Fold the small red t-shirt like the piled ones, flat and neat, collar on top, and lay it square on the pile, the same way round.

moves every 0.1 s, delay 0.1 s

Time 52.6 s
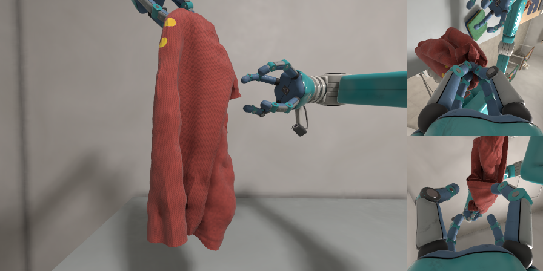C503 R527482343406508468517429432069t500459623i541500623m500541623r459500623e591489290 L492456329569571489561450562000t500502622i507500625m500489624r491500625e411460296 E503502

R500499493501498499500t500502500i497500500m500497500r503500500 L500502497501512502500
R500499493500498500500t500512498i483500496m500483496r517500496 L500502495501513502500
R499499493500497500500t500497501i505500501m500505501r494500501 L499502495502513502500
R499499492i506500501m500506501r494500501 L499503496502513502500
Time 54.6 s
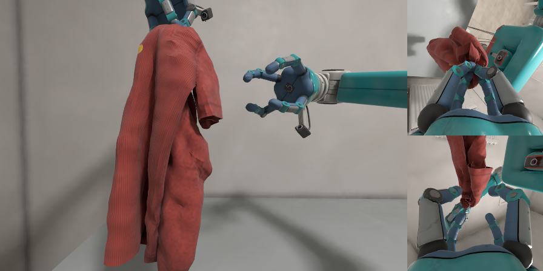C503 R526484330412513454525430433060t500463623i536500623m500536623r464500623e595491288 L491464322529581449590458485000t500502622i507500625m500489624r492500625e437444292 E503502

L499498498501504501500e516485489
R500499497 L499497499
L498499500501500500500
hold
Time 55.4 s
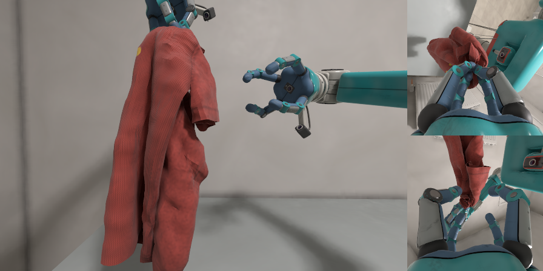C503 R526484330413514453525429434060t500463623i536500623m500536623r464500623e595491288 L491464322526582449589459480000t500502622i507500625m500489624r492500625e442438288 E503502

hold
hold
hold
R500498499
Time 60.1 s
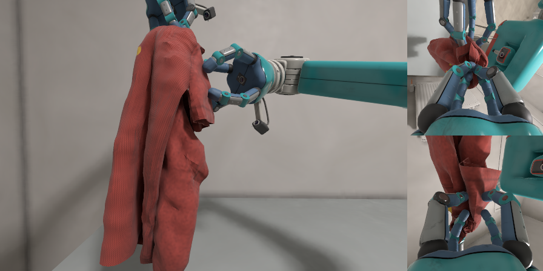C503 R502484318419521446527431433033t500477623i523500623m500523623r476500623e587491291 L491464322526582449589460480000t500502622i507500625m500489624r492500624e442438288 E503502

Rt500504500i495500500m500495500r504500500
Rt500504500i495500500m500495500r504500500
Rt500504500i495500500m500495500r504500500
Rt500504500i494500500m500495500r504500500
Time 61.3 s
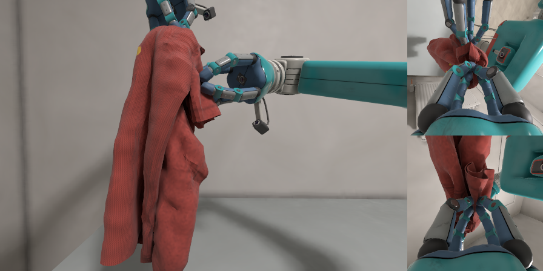C503 R502484318419521446527431433007t500489625i509500625m500509625r488500625e587491291 L491464322526582449589460480000t500502622i507500625m500489624r492500624e442438288 E503502

Ri496500497m500490500
Rt500505498i493500496m500489498r507500497
Rt500516491i475500485m500478483r522500486
Rt500525484i461500472m500465468r535500472
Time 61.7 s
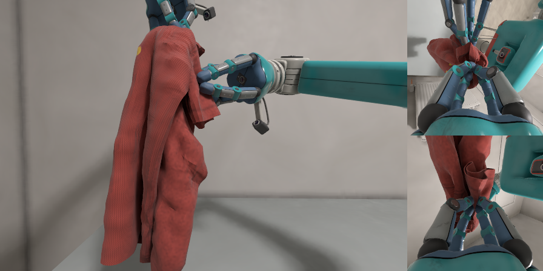C503 R502484318419521446527431433005t500489625i509500627m500508628r489500626e587491291 L491464322526582449589460480000t500502622i507500625m500489624r492500624e442438288 E503502

Rt500531476i454500458m500458454r542500460
Ri454500457m500459457r541500461
hold
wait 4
R503493500502502496500 L499500498
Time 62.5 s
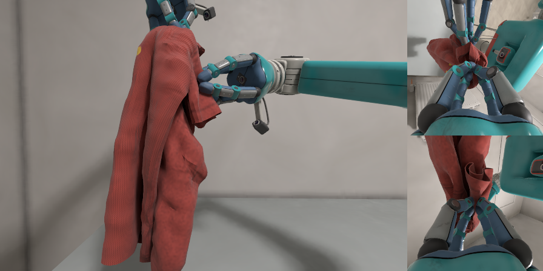C503 R502484318419521446527431433003t500491624i507500627m500507626r490500625e587491291 L491464322526582449589460480000t500502622i507500625m500489624r492500624e442438288 E503502

R506489501504505492500
R508486500505506490500 L499500498
R508487500505506490500 L499500499
R508487501505505491500 L499500499
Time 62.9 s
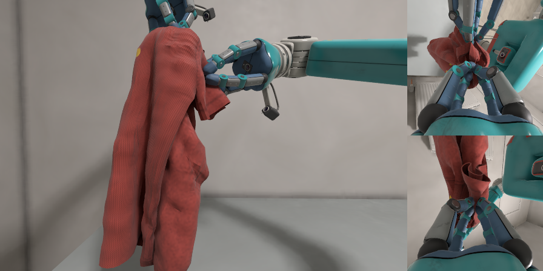C503 R504480319418533453514432428003t500491624i507500627m500507626r490500625e590485290 L490465322526582449589460480000t500502622i507500625m500489624r492500624e441438288 E503502

R507487501505505491500 L499501499
R507487500505506490500 L499500499
R508487500505506490500 L498500499
R508487500505506490500
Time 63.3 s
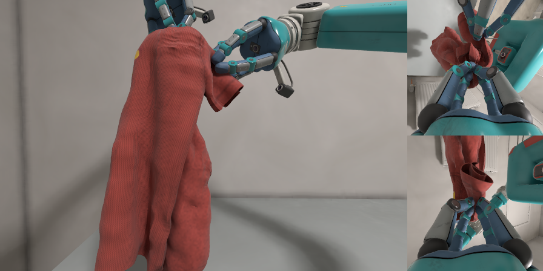C503 R508476319420548463498437423003t500491624i507500627m500507626r490500625e594476289 L490466322526582449589460480000t500502622i507500625m500489624r492500624e441438288 E503502

R507487500505505490500 L499501499
R507487500505505490500 L499501498
R507488500504505491500 L499500498
R505491500503504495500 L499499499500501500500
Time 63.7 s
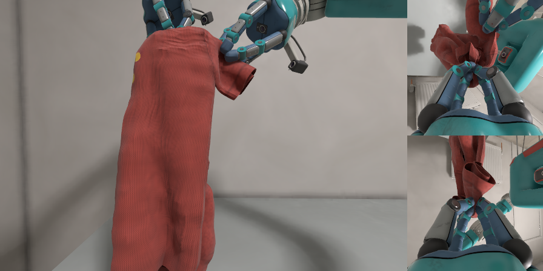C503 R511472320425560471485443420003t500491624i507500627m500507626r490500625e596467287 L489467322526582449589459480000t500502622i507500625m500489624r492500624e440437288 E503502

L500499499
hold
hold
hold
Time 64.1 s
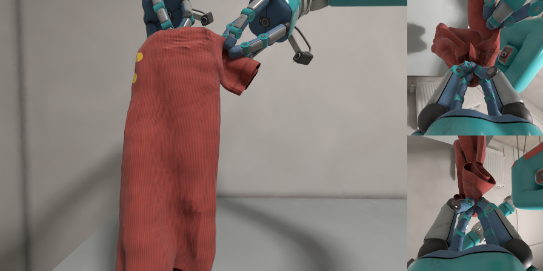C503 R512470320427564475480445419003t500491624i507500627m500507626r490500625e596464286 L489467322526582449589459480000t500502622i507500625m500489624r492500624e440438288 E503502

hold
hold
hold
hold
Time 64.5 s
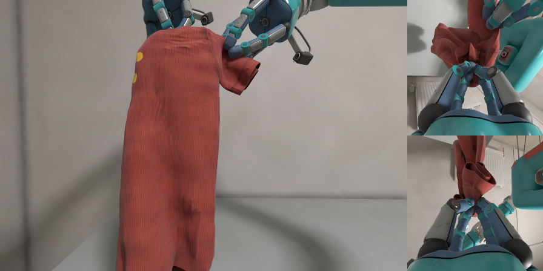C503 R512470320427564475480445419003t500491624i507500627m500507626r490500625e596464286 L489467322526582449589459480000t500502622i507500625m500489624r492500624e440438288 E503502

hold
hold
hold
hold
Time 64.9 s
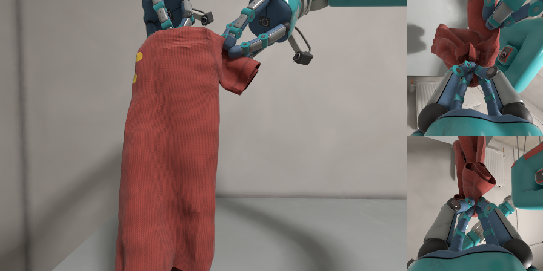C503 R512470320427564475480445419003t500491624i507500627m500507626r490500625e596464286 L489467322526582449589459480000t500502622i507500625m500489624r492500624e440438288 E503502

hold
hold
hold
hold
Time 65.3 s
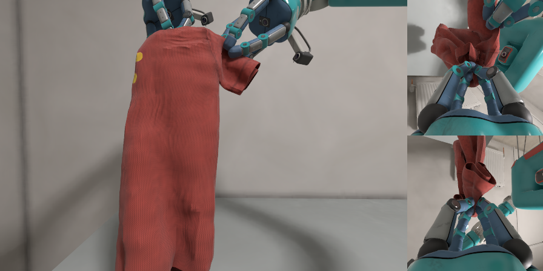C503 R512470320427564475480445419003t500491624i507500627m500507626r490500625e596464286 L489467322526582449589459480000t500502622i507500625m500489624r492500624e440438288 E503502

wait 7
Lt500475479i461500462m500539465r539500463
Lt500486487i472500475m500529477r528500476
Lt500510499i498500493m500504494r502500493
Lt500527502i519500498m500485499r481500498
Lt500525502i522500499m500481500r479500499
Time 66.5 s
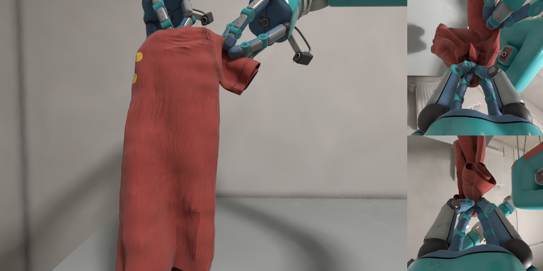C503 R512470320427564475480445419003t500491624i507500627m500507626r490500625e596464286 L489467322526582449589459480001t500503621i508500624m500488623r491500623e440438288 E503502

Lt500522501i521500500m500481501r480500501
Lt500508500i510500501m500491501r490500501
Lt500502501r497500501
Lt500504500i505500500m500495500r495500500
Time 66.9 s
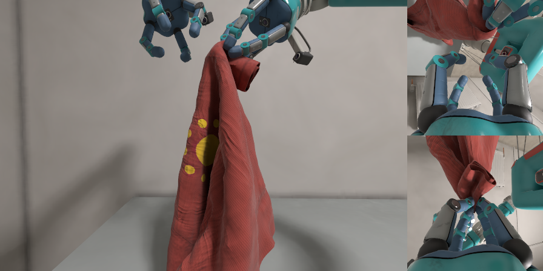C503 R512470320427564475480445419003t500491624i507500627m500507626r490500625e596464286 L489467322526582449589459480047t500531623i529500623m500471623r471500623e440438288 E503502

Lt500506500i507500500m500493500r493500500
hold
hold
R500498499500500499500 L499498499500499500500
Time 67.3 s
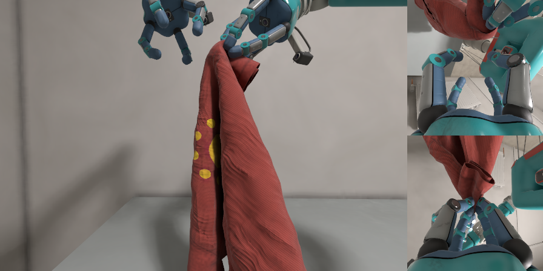C503 R512470320427564475480445419003t500491624i507500627m500507626r490500625e596464286 L489467322526582449589459480057t500536623i535500623m500465623r465500623e440438288 E503502

R501497498501501497500 L496497499502495500500
R502496498502503495500 L491494500504491500500e482483490
R504495498502503494500 L484492500505489500500
R507493498502503494500 L480491501505489500500
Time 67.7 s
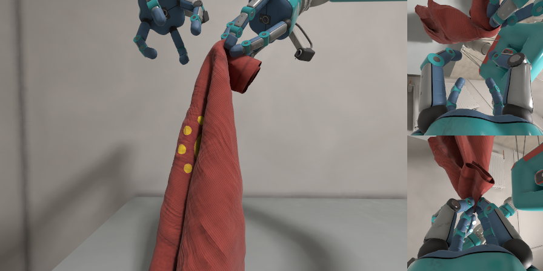C503 R512470320429567477476447419003t500491624i507500627m500507626r490500625e596462285 L488466322529583453590460485060t500537623i537500623m500464623r463500623e436434286 E503502

R507492499502503494500 L478492502505489500500
R506492499502503494500 L478493502505489500500
R506492498501504494500 L479495500504488499500
R505491497501505494500 L481498498502486498500
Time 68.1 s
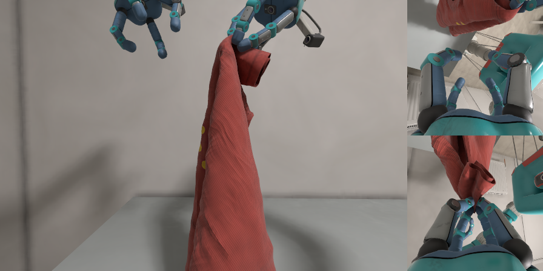C503 R515468320435574482468452418003t500491624i507500627m500507626r490500625e596457284 L479463324536586464592461497060t500537623i537500623m500464623r463500623e424427280 E503502

R505490498501505493500 L482500498501485498500
R505490499501505493500 L482501498501485498500e470497487
R505489499501505493500 L481502497501486497500
R504489498502505494500 L481502497501486497500
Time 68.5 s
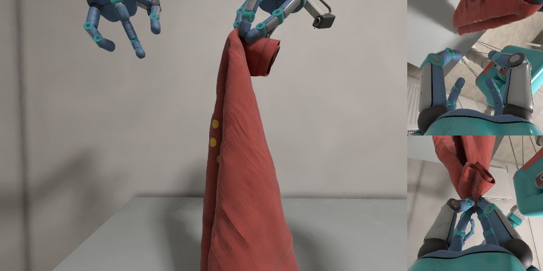C503 R518464320441580488457456421003t500491624i507500627m500507626r490500625e596452282 L471464324545586475589458516060t500537623i537500623m500463623r463500623e411424275 E503502

R504488497502505494500 L481503496501485498500
R504487498501505493500 L482504495501485498500e469503484
R504486499501505493500 L481506495502486498500e469506484
R503486499501505493500 L480508496502486498500e470507484
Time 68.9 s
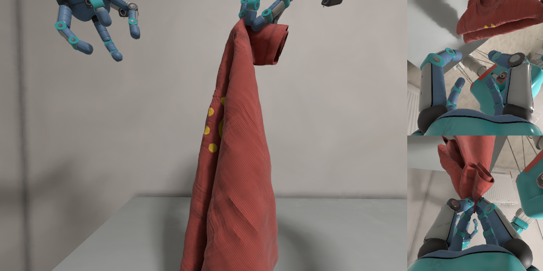C503 R520461320447585493449462423003t500491624i507500627m500507626r490500625e594446280 L464465323552584485583455533060t500537623i537500623m500463623r463500623e398424268 E503502

R504486498501505493500 L481509494501485497500e470509483
R504486498501504494500r540500462 L483508493501486497500e472510484
R502491498501503497500 L489505495501492499500e483507491
hold
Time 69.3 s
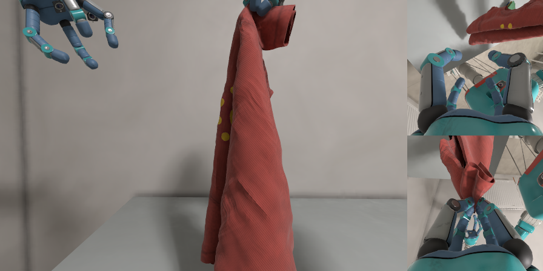C503 R522455320457590497439469427003t500491624i507500627m500507626r490500625e590441278 L455470322557582500571450551060t500537623i537500623m500463623r463500623e385428261 E503502

L501499500
R501499500500500500500
hold
hold
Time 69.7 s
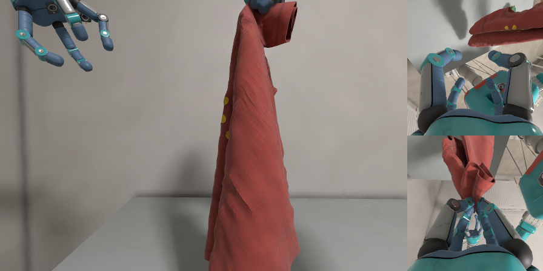C503 R522454320458591498438469428003t500491624i507500627m500507626r490500625e590440278 L454471321557582502570450552060t500537623i537500623m500463623r463500623e384429260 E503502

hold
hold
hold
R499498499503494500500 L501504498495495497500t500505500i505500500m500495500r495500500
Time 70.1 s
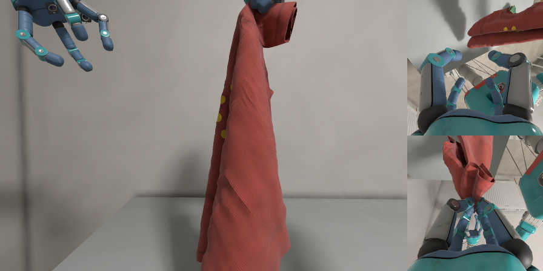C503 R522454320458591498438470428003t500491624i507500627m500507626r490500625e590440278 L454471321557582502570450552060t500537623i537500623m500463623r463500623e384429260 E503502

R499498499506488500500 L503510498489491495500
R499499500507486500500 L503513498487490494500
R500499500507485500500 L504512499488490494500
R500499500506485501500 L504512498488490494500
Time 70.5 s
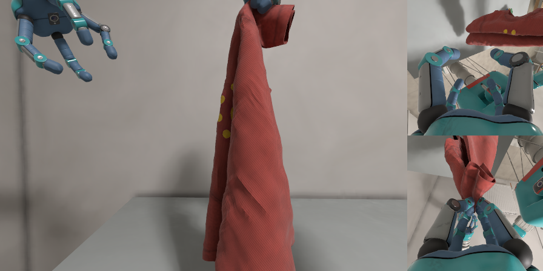C503 R522454320458591499447474420003t500491624i507500627m500507626r490500625e590441279 L455474321561579498563453562067t500541623i540500623m500460623r460500623e383431261 E503502

R499498499506486501500 L504512498488490494500
R499498499507486500500 L504512498488490495500
R499498500507486500500 L504512498488490495500e494511505
R500498500507485501500 L504512497488490494500
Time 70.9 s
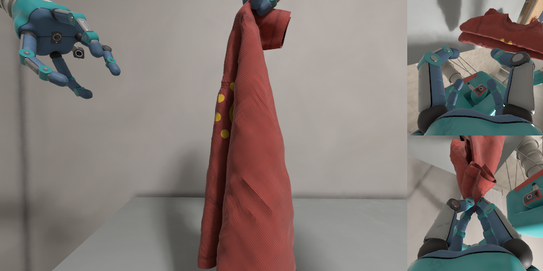C503 R521454320458591498468483407002t500491624i507500627m500507626r490500625e589442279 L457480321569572494546463580069t500541623i541500623m500459623r459500623e382433263 E503502

R499499500507485501500 L503512498488490494500
R499499499507486500500 L503512498488490494500
R499499499507486500500 L504512498489490494500
R499498499507485501500 L504512497488490494500
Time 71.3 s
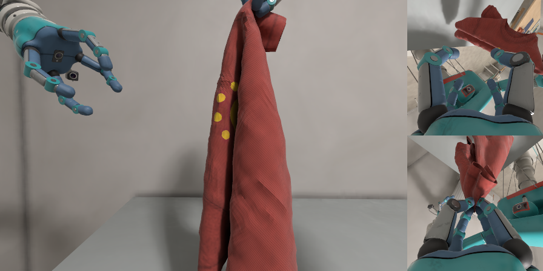C503 R521454321458591498489493401002t500491624i507500627m500507626r490500625e588443280 L459485320576565492531476592069t500541623i541500623m500459623r459500623e380438265 E503502

R499498499507485501500 L504511498488490495500
R500498500507486500500 L504512498488490495500
R500498500507486500500 L504512497488490494500
R499498499507485500500 L504512497488490494500
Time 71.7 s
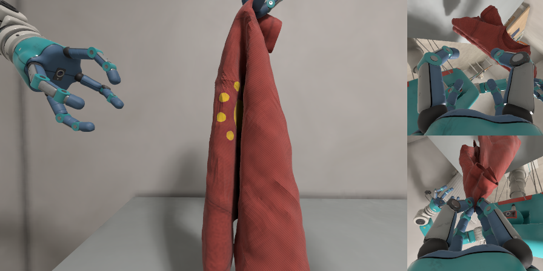C503 R521454321458591498509502400002t500491624i507500627m500507626r490500625e588444281 L461490320581558492517489598069t500541623i541500623m500459623r459500623e378441266 E503502

R499499499507485500500m500460459 L504512498488490494500
R499499500506486501500 L504512498488490494500
R499499500506486501500 L504512497488490494500
R499498499507485500500 L504512497489490495500
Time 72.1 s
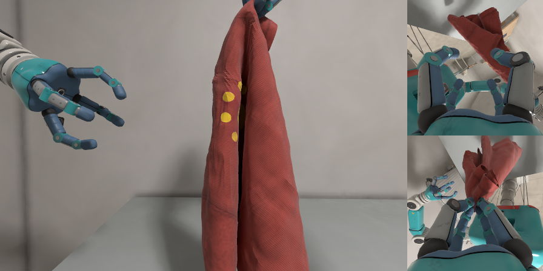C503 R521454322458591498532513406002t500491624i507500627m500507626r490500624e587445282 L463497319588548495500510600069t500541623i541500623m500459623r459500623e376445267 E503502

R499498499507485500500 L504512497489490495500e498507502
R500498499507486501500 L504511497488490494500
R500499500507486501500 L504512498488490494500
R499498500507485500500 L504512498488490494500
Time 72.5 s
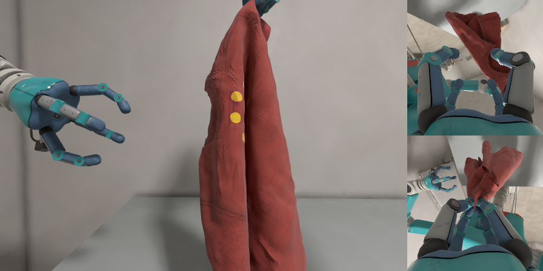C503 R520454322458591498551522417002t500491624i507500627m500506625r490500624e586446283 L465502319592540501487528595069t500541623i541500623m500459623r459500623e374449268 E503502

R499498499507485500500 L504512497488490494500
R499498499507486501500 L504512497488490495500
R499499499507486501500 L504511497488491495500
R499499499507485500500 L504511497488491494500
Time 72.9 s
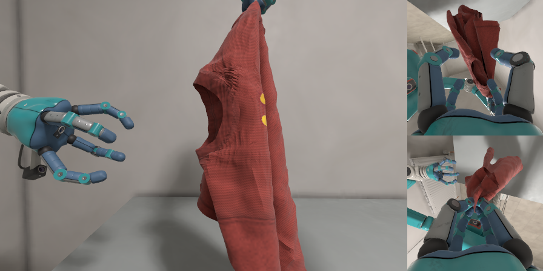C503 R520454322458591498568530433002t500491624i507500627m500506625r490500624e585447283 L467508319594533508476546586069t500541623i541500623m500459623r459500623e372454269 E503502

R499499500506485500500 L504512497488490494500
R499498500506486500500 L504512497488490494500
R500498500506487501500 L504511497489490495500
R500498499504492501500 L503506498493494497500
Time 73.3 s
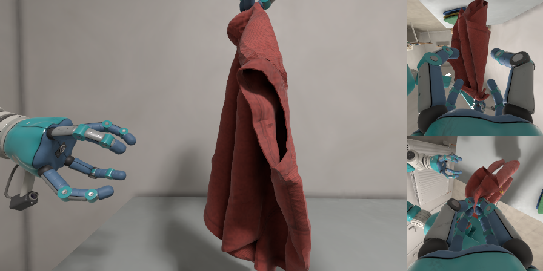C503 R520454322458591498580536452002t500491624i507500627m500506625r490500624e584447284 L469513318595527516470563571069t500541623i541500623m500459623r459500623e370461270 E503502

R500499499502497500500
hold
hold
R500498498
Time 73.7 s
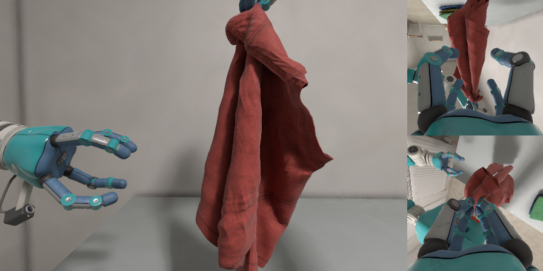C503 R520454323458591498583538460002t500491624i507500627m500506625r491500624e584448284 L469515318595526520468569565069t500541623i541500623m500459623r459500623e369464270 E503502

hold
hold
L500498500
hold
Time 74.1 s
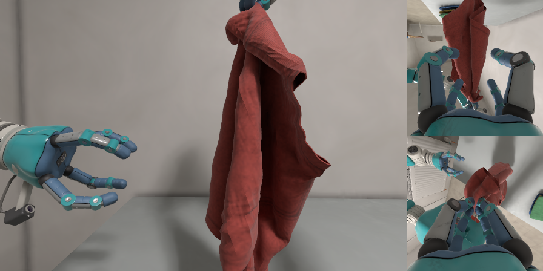C503 R520454323458591498583538460002t500491624i507500627m500506625r491500624e584448284 L469515318595526519468568566069t500541623i541500623m500459623r459500623e369464270 E503502

hold
hold
hold
E495505
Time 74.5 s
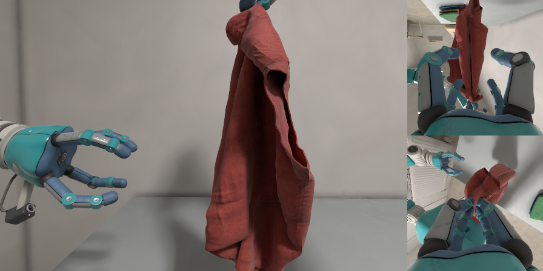C503 R520454323458591498583538460002t500491624i507500627m500506625r491500624e584448284 L469515318595526519468568566069t500541623i541500623m500459623r459500623e369464270 E503502

E483516
E474526
E476524
hold
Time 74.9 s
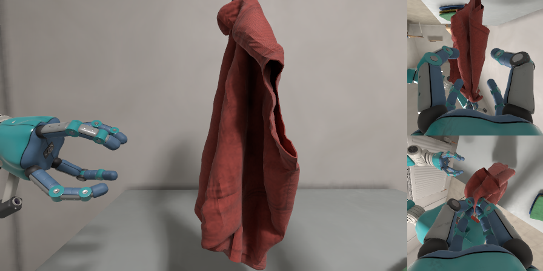C506 R514453323458591496585538464002t500491624i507500627m500506625r491500624e581446288 L464514316593526524464568564069t500541623i541500623m500459623r459500623e367462263 E500505

hold
hold
hold
hold
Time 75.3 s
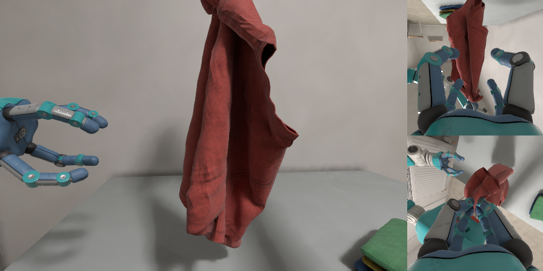C509 R509451324458591494587538469002t500491624i507500627m500506625r491500624e578445292 L460513314592526529461568562069t500541623i541500623m500459623r459500623e366461256 E497508

hold
hold
hold
hold
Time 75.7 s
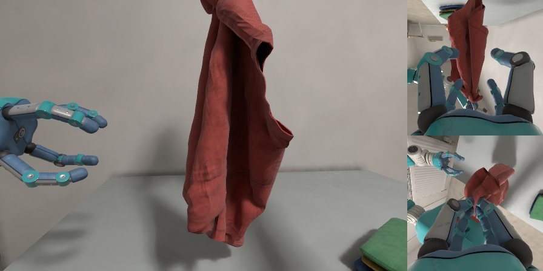C509 R509451324458591494587538469002t500491624i507500627m500506625r491500624e578445292 L460513314592526529461568562069t500541623i541500623m500459623r459500623e366461256 E497508

hold
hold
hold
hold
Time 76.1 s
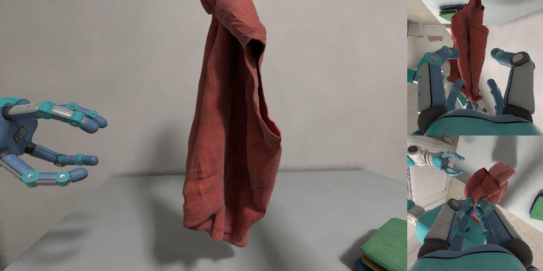C509 R509451324458591494587538469002t500491624i507500627m500506625r491500624e578445292 L460513314592526529461568562069t500541623i541500623m500459623r459500623e366461256 E497508

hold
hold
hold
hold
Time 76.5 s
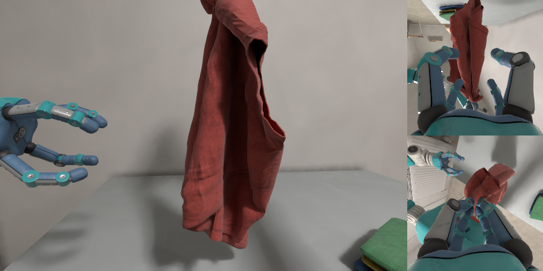C509 R509451324458591494587538469002t500491624i507500627m500506625r491500624e578445292 L460513314592526529461568562069t500541623i541500623m500459623r459500623e366461256 E497508

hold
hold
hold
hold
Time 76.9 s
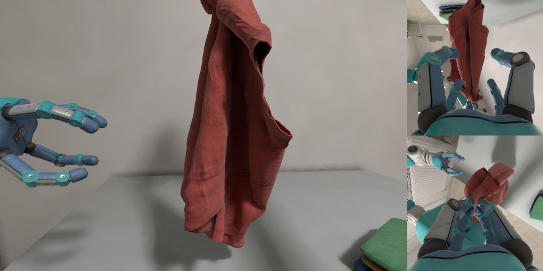C509 R509451324458591494587538469002t500491624i507500627m500506625r491500624e578445292 L460513314592526529461568562069t500541623i541500623m500459623r459500623e366461256 E497508

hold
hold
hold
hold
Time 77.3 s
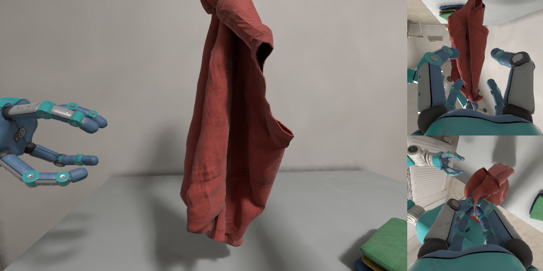C509 R509451324458591494587538469002t500491624i507500627m500506625r491500624e578445292 L460513314592526529461568562069t500541623i541500623m500459623r459500623e366461256 E497508

R500498499500502500500 L500499499
R500498499500504500500 L500500499
R500498499500506500500
R500499498500507500500 L500500498501500499500
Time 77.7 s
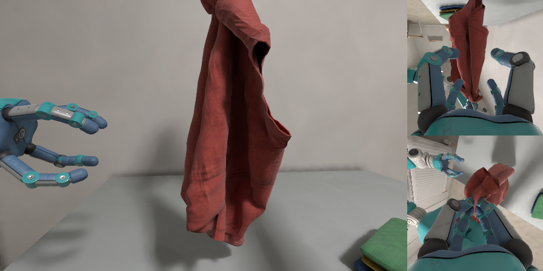C509 R509451324458591495586538465002t500491624i507500627m500506625r491500624e578445292 L460513314592526529461568562069t500541623i541500623m500459623r459500623e366461256 E497508

R501499498500508500500 L500500498
R501499499500509500500 L500501498500499499500
R500498499501509500500 L500501499500499499500
R500498498501510500500 L499501499
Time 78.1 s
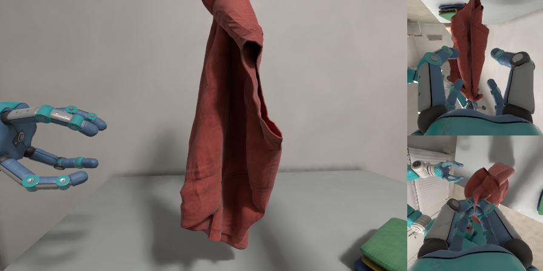C509 R509452324458591501581538455002t500491624i507500627m500506625r491500624e580445291 L460514314592524530462569562069t500541623i541500623m500459623r459500623e365463256 E497508

R500498498500511500500 L499500499501500499500
R500498498500512500500 L500501498
R500499499500512500500 L500502498500500499500
R500499499500513500500 L500501498500500499500
